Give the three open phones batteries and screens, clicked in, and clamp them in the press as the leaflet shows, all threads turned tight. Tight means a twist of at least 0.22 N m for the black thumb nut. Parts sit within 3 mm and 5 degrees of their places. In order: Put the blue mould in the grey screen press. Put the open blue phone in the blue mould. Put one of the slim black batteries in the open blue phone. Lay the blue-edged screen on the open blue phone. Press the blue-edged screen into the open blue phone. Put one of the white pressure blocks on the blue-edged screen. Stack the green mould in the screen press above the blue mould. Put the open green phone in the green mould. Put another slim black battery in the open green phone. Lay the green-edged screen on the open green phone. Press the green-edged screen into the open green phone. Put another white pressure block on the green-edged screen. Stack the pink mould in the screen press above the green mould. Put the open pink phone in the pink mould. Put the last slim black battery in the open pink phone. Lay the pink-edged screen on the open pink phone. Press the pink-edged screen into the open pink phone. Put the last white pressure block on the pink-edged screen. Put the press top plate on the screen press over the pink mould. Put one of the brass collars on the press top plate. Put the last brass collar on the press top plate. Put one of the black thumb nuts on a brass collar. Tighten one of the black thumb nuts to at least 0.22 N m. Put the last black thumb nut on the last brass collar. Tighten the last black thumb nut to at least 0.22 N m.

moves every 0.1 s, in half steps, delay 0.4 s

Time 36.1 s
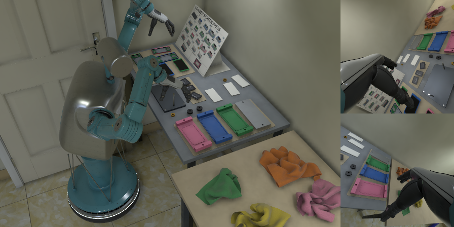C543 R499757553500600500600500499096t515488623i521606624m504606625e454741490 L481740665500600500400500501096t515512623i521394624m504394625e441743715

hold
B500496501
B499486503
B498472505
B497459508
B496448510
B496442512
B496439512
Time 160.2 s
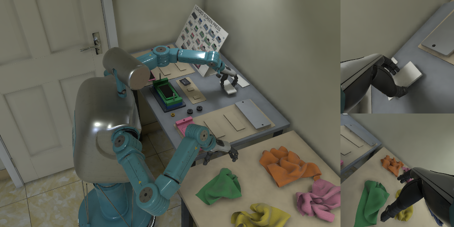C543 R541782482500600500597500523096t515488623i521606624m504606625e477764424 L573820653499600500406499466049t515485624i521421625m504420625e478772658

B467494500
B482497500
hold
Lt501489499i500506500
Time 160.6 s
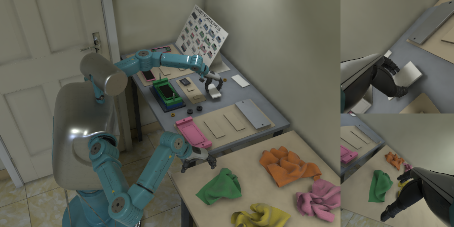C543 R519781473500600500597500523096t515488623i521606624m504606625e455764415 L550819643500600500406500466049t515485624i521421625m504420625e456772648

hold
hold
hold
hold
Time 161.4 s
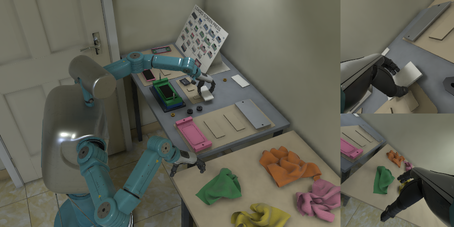C543 R510781469500600500597500523096t515488623i521606624m504606625e446764411 L542819640500600500406499466049t515485624i521421626m504420625e447772645

L438478503
L436476502499498502500
L436476502499498502500
L437478500498498504500e456484530
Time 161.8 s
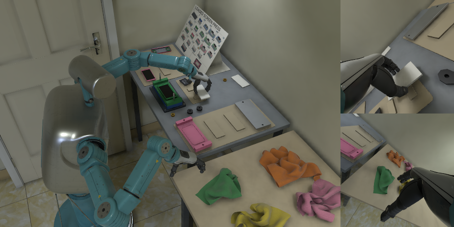C543 R510781469500600500597500523096t515488623i521606624m504606625e446764411 L535817640500600500406500465049t515485624i521421626m504420625e441770651

L439478501498498504500
L441482502
L446488500499498502500
L448494501
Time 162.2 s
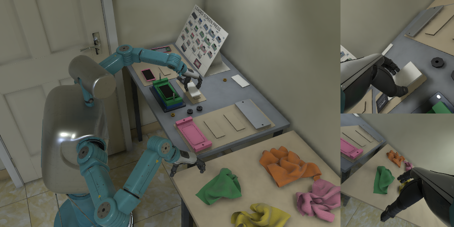C543 R510781469500600500597500523096t515488623i521606624m504606625e446764411 L522812640499600500407499464049t515485624i521421626m504420625e431769659

L445500502499498502500
L438504503499498502500
L435510501499498502500
L437512500499498502500
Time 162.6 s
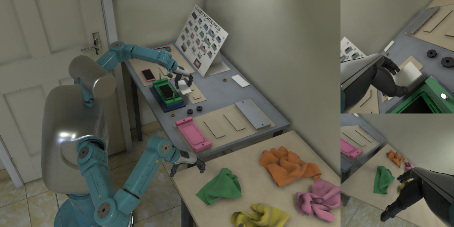C543 R510781469500600500597500523096t515488623i521606624m504606625e446764411 L509808640499600499407498463049t515485624i521421626m504420625e422767665

L448510501499498502500
L462508501
L478504500
L493502501501500503500
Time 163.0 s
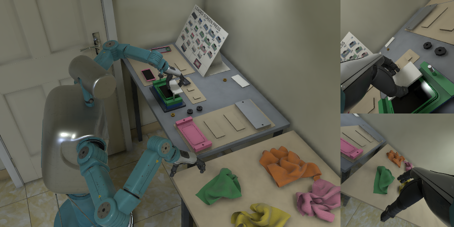C543 R510781469500600500597500523096t515488623i521606624m504606625e446764411 L497809641498600499408498461049t515485624i521421626m504420625e412768669

hold
L502500501499500502500
hold
hold
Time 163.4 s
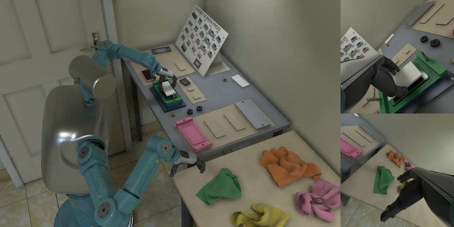C543 R510781469500600500597500523096t515488623i521606624m504606625e446764411 L488811641498600499408497460049t515485624i521421626m504420625e405769671

hold
hold
hold
L503500499
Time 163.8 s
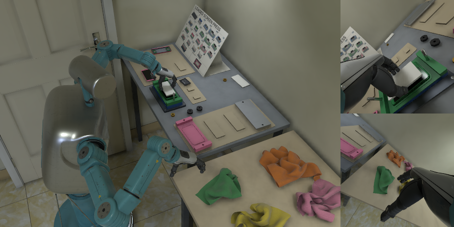C543 R510781469500600500597500523096t515488623i521606624m504606625e446764411 L488811641496600498408496460049t515485624i521421626m504420625e405769671

Le500492500
L500500500
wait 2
L497506501500498496500
L495514502498498495500
L494516504
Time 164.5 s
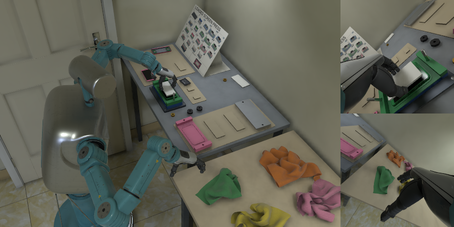C543 R510781469500600500597500523096t515488623i521606624m504606625e446764411 L488811641496600498408496460049t515485624i521421626m504420625e405768671

L497512501
L500508500501500498500
L500506500
L500504500
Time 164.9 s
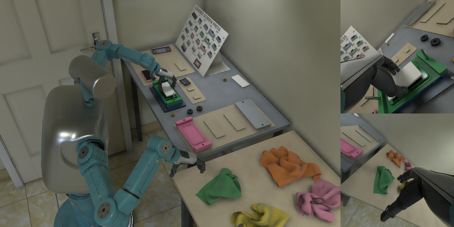C543 R510781469500600500597500523096t515488623i521606624m504606625e446764411 L487813641499600498409498460049t515485624i521421626m504420625e403769671

hold
hold
hold
Lt501495500i500503500m500502500
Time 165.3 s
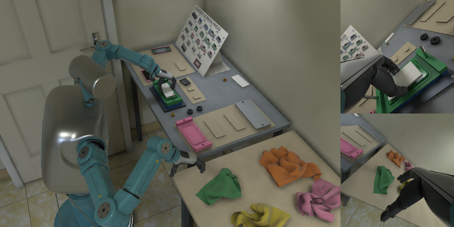C543 R510781469500600500597500523096t515488623i521606624m504606625e446764411 L487814641500600498409499460049t515485624i521421626m504420625e403770671

Lt499500500i500501500m500501500
Lt500501500i500499500m500499500
Lt500501500i500498500m500498500
Lt500501500i500497500m500497500
Lt500502500i500497500m500497500
Lt500503500m500498500
Lt500503500
L500498500
L500494500
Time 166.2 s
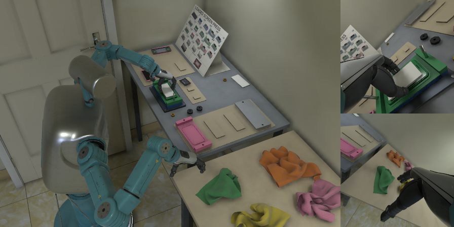C543 R510781469500600500597500523096t515488623i521606624m504606625e446764411 L487814641500600498409499460054t515487625i521418626m504418625e403770671

L500488500
L500480500
L500474500
L500470500
L500478500
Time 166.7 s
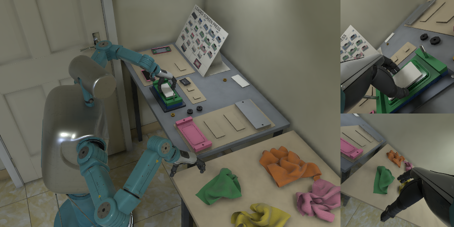C543 R510781469500600500597500523096t515488623i521606624m504606625e446764411 L487814641500600498409499460059t515490625i521416626m504416625e403770671

L500488500
hold
hold
hold
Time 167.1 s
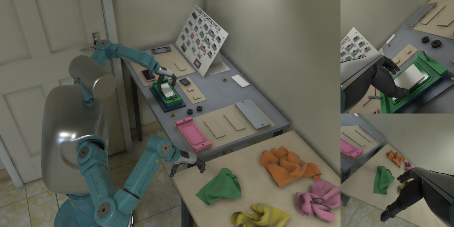C543 R510781469500600500597500523096t515488623i521606624m504606625e446764411 L487809641500600498409499459059t515490625i521416626m504416625e403768671

L507488481t500501500i500499500m500499500
L517474462
L527460442
L530454430500498500500
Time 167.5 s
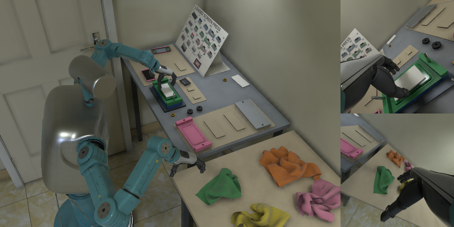C543 R510781469500600500597500523096t515488623i521606624m504606625e446764411 L487807641500600498409499460059t515490625i521416626m504416625e403768671

L533456425e574468468
L533468425e572468462
L531484428e566476461
L530498430500500500500
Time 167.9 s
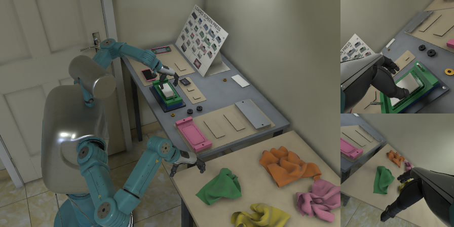C543 R510781469500600500597500523096t515488623i521606624m504606625e446764411 L492800630500600498409499459060t515491625i521416626m504416625e414764668

L531512428500498500500
L533524420
L537532413503498499500
L539536408e569500434
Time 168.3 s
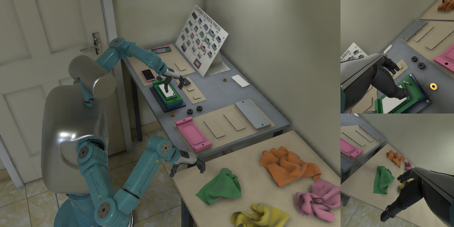C543 R510781469500600500597500523096t515488623i521606624m504606625e446764411 L498796616499600498409499459060t515491625i521416626m504416625e425760662

L541536404
L543534405
L540538406500498500500
L539538408
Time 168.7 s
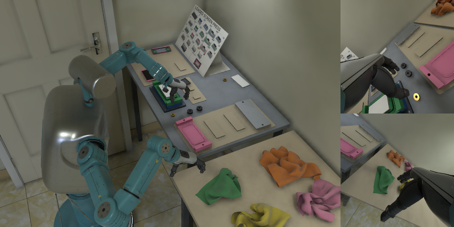C543 R510781469500600500597500523096t515488623i521606624m504606625e446764411 L507802597499600499410499457060t515491625i521416626m504416625e443760647

L537534413e541514418
L533530425499500497500e531508424
L527522442e522512442
L518514460501500498500e514510458
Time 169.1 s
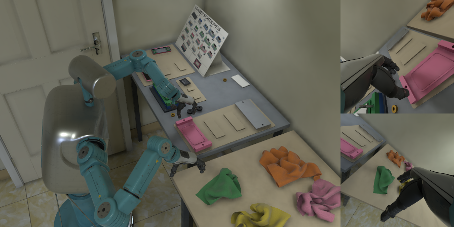C543 R510781469500600500597500523096t515488623i521606624m504606625e446764411 L514809579499600500410499456060t515491625i521416626m504416625e453762634

L509508478
hold
hold
hold
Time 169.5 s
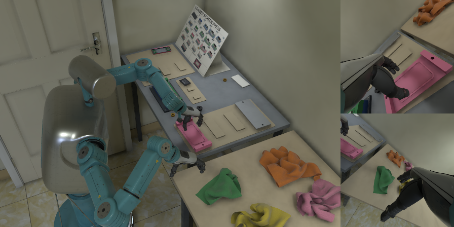C543 R510781469500600500597500523096t515488623i521606624m504606625e446764411 L521814565499600500410499456060t515491625i521416626m504416625e460764618

L501518503
L501534503498498499500
L501538503
L500530500
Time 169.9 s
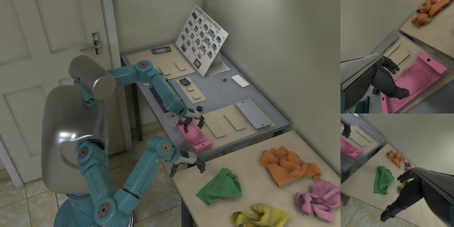C543 R510781469500600500597500523096t515488623i521606624m504606625e446764411 L521815563500600500410500456060t515491625i521416626m504416625e461765615

L500516500
L500506500
hold
hold
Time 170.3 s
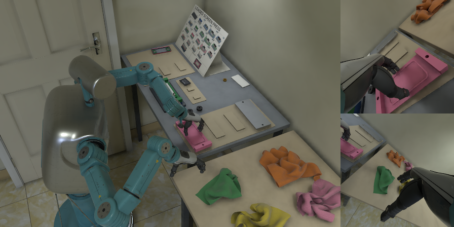C543 R510781469500600500597500523096t515488623i521606624m504606625e446764411 L522822563500600499411500455060t515491625i521416626m504416625e462769616

Lt500496500i500504500m500505501
hold
Li500504500
Lt500501500i500500499m500501500
Lt500493499i500504499m500503499
Lt501486498i500508499m500506499
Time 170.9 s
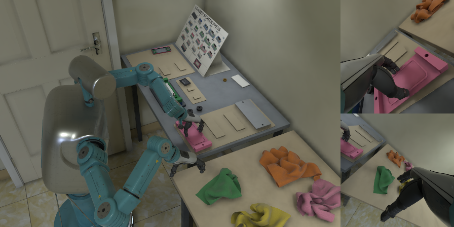C543 R510781469500600500597500523096t515488623i521606624m504606625e446764411 L522822563501600499411500455058t515490625i521417626m504417625e462769616

Lt501481497i499511499m501508499
hold
L498502499
L498500499m500508499
L500494500t501482498
L500486500
L500478500t501483498i500510499
L500474500t501484498m500507499
L500476500t501485498i500509499
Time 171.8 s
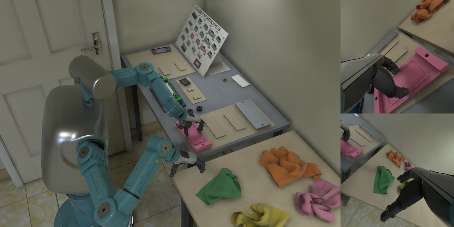C543 R510781469500600500597500523096t515488623i521606624m504606625e446764411 L522822563500600500411500455055t515488624i521419625m504417625e462769616

Li500508499m500506499
Lt501486499
hold
hold
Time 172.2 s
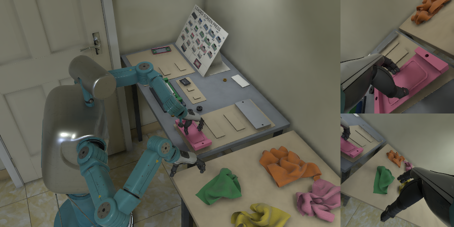C543 R510781469500600500597500523096t515488623i521606624m504606625e446764411 L522817563500600499411500455055t515488624i521420625m504417625e462767616

L494486517
L485472535e487478536
L479460547t501484498i500509499
L477458551
L478458554502502501500
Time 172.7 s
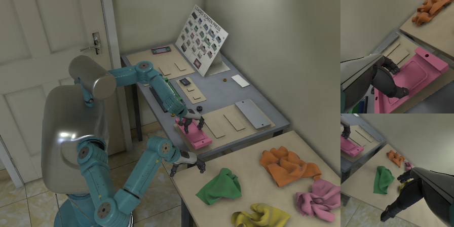C543 R510781469500600500597500523096t515488623i521606624m504606625e446764411 L522817563500600499411500455054t515488625i521420625m504417625e461767616

L479458552
L477458551
L476458553500500500500
L477460555e467480548
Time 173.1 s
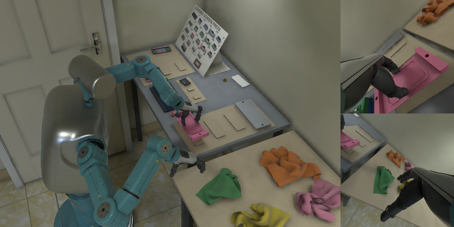C543 R510781469500600500597500523096t515488623i521606624m504606625e446764411 L517809573500600499411500455054t515488625i521420625m504417625e457762628

L476464557500502500500e462478550
L475470559
L472478560
L473488563
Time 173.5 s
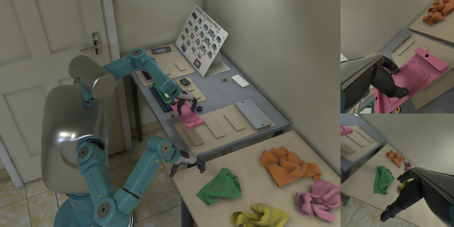C543 R510781469500600500597500523096t515488623i521606624m504606625e446764411 L513801583501600500410500456054t515488625i521420625m504417625e452759635

L472494564
L472498566502502501500
L472498566
L472500564
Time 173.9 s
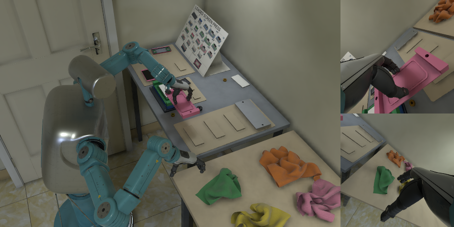C543 R510781469500600500597500523096t515488623i521606624m504606625e446764411 L507794597501600500410501457054t515488625i521420625m504417625e441757649

L472500564e445506539
L472498564e441504538
L472498564500502500500e440510535
L472498566e439514532
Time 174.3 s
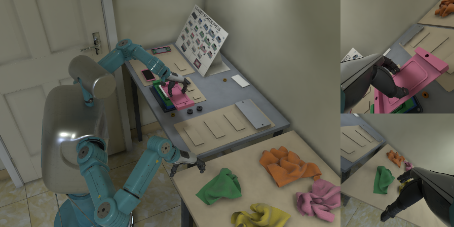C543 R510781469500600500597500523096t515488623i521606624m504606625e446764411 L501794610501600500409501458054t515488625i521420625m504417625e434758656

L470500565e439510528
L471500564
L474502561
L480508548
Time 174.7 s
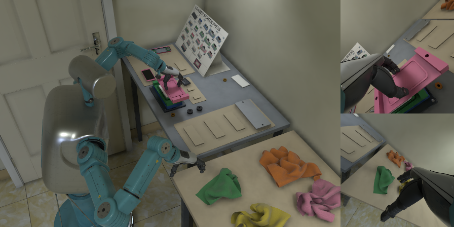C543 R510781469500600500597500523096t515488623i521606624m504606625e446764411 L496794623501600500409501458054t515488625i521420625m504417625e421760664

L486512533500502500500
L492508516
hold
L500498500
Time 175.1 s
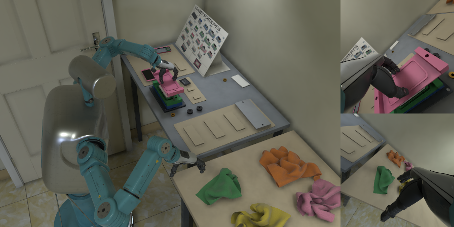C543 R510781469500600500597500523096t515488623i521606624m504606625e446764411 L489794637501600500409501459054t515488625i521420625m504417625e409763669

hold
hold
L502504501500498500500
L502508501
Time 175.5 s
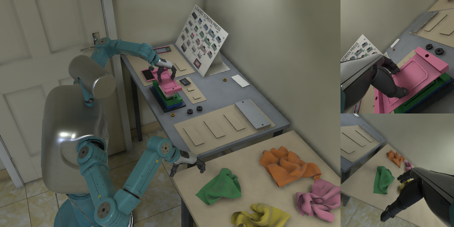C543 R510781469500600500597500523096t515488623i521606624m504606625e446764411 L487796641501600500409501460054t515488625i521420625m504417625e404765671

L502508501
L500506500
L500506500
L500508500
L500506500
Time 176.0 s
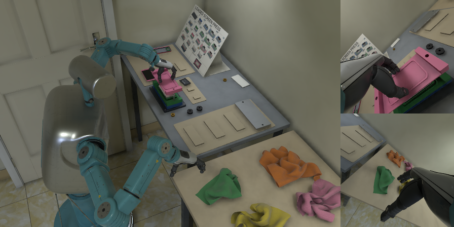C543 R510781469500600500597500523096t515488623i521606624m504606625e446764411 L488797642501600500409501459054t515488625i521420625m504417625e405765671

L500504500
hold
hold
hold
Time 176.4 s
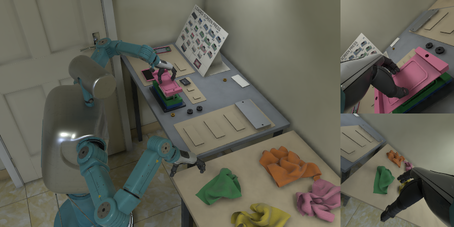C543 R510781469500600500597500523096t515488623i521606624m504606625e446764411 L488799642501600500409501459054t515488625i521420625m504417625e404765671

L500514500
L500528500
L500540500
L500542500
L498538499
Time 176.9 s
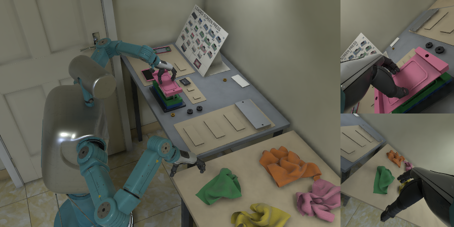C543 R510781469500600500597500523096t515488623i521606624m504606625e446764411 L488799642501600500409501459054t515488625i521420625m504417625e404766671

L500532500t501487499i499508500
L500520500t500506501i500496501m500498501
L500508500
hold
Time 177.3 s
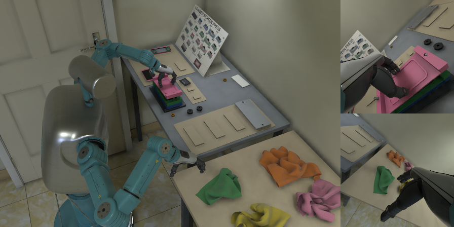C543 R510781469500600500597500523096t515488623i521606624m504606625e446764411 L488808642501600500409501459050t515486624i521420625m504422625e403769671

Lt500504500i500496500
hold
L500500500t500506500i500494500m500498500
Lt500513500i500488500m500492500
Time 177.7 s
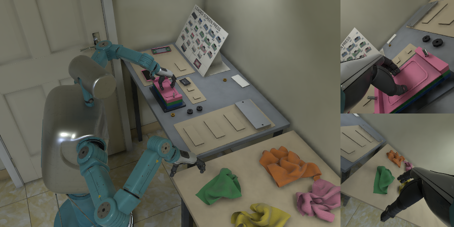C543 R510781469500600500597500523096t515488623i521606624m504606625e446764411 L488811642501600500409501459044t515482625i521424626m504421625e403769671

L500498500t500516499i500485499m500491500
L500498500t499515499i500494500
L500496500i501500500m500498500
L500492500t500499500i500502500
L500488500t500495501i500502500
L500484500
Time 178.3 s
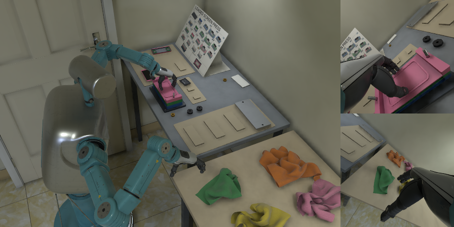C543 R510781469500600500597500523096t515488623i521606624m504606625e446764411 L488811642501600500409501459062t515491624i521412625m504415625e403769671

L500478500
L500474500
L500476500
hold
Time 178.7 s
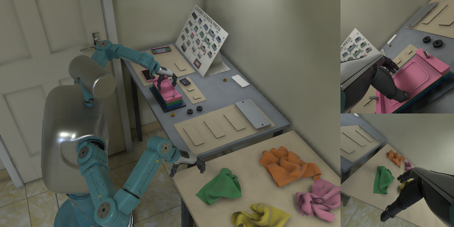C543 R510781469500600500597500523096t515488623i521606624m504606625e446764411 L488809642501600500409501459069t515497624i521412625m504412625e403769671

L500496500
hold
hold
B502500500
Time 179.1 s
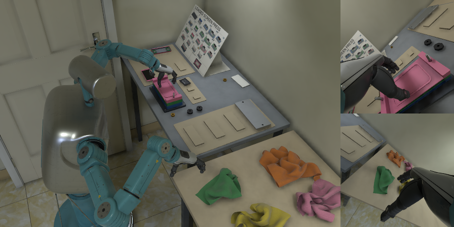C543 R510781469500600500597500523096t515488623i521606624m504606625e446764411 L488804642501600500409501459066t515494625i521413625m504412625e404768671

B511502500
B526505500
B540508499
B550510499
B553511499
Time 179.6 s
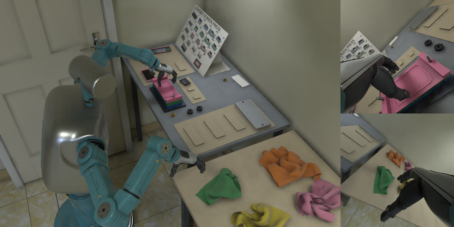C543 R510781469500600500597500523096t515488623i521606624m504606625e446764411 L488804642501600500409501459066t515494625i521413625m504412625e404768671

B550510500
B542509500
B530506500
B514503500
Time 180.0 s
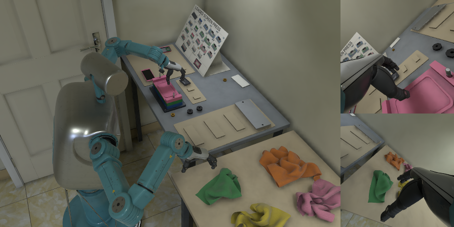C543 R524781475500600500597500523096t515488623i521606624m504606625e460764417 L503804648501600500409501459066t515494625i521413625m504413625e419768678

hold
hold
hold
hold
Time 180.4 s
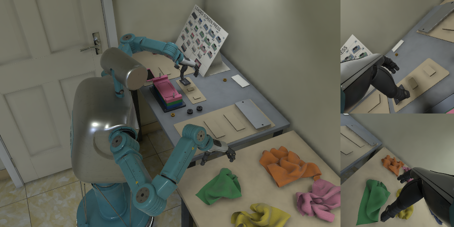C543 R542782484500600500597500523096t515488623i521606624m504606625e478764425 L520804656501600500409501459066t515494625i521413625m504413625e436768686

hold
hold
L491502522500492500500t500497500i500505500m500505500
L481506547500482500500t500496500
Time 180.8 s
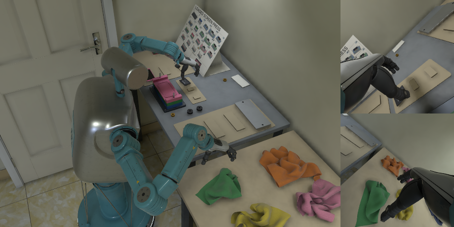C543 R542781484500600500597500523096t515488623i521606624m504606625e478764426 L520804656501600500409501459066t515494625i521413625m504413625e436768686

L470508570500472500500i500505500m500505500
L463510587500466500500t500496500i500503500m500504500
L461512597500462500500t500496500
L459512600500460500500t500496500
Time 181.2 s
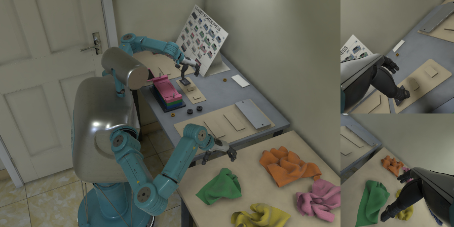C543 R542781484500600500597500523096t515488623i521606624m504606625e478764426 L520804658501600500410501457064t515494625i521414625m504414625e435768686

L456512601502460501500t500496500i500504500m500502500
L456514601502460501500t500499500i500501500m501500500
L458514602500460500500
L458512602500460500500m500499500
